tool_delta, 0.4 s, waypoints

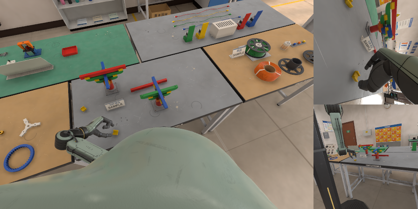R -287 809 289, 61 79 -3, 5 0 100, 27, tips 19 24 149, 20 88 150, 8 52 90, -13 48 80. Base. Head 10 60. Camera 870, 0 87 50, 100 0 0

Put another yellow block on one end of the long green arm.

R508500527500500501501t500501500i500499500m500500500r500500500 B500500500 E498500
